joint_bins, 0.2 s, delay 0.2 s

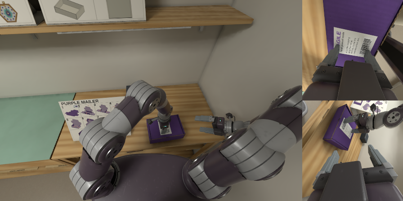R joints 56 20 34 111 -126 -67 -76, 315 -275 223, 38 76 -52, 24 47 85, 94. L joints -41 35 31 88 -4 25 -36, 366 -73 88, 3 1 -100, -99 -17 -3, 80. Torso joints 774. Base. Head 0 52. Camera 16 -2 823, 61 0 -79, 0 -100 0

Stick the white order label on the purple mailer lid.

128 127 128 129 128 128 128 254 129 110 126 141 131 135 124 254 128 128 128 128 128 128
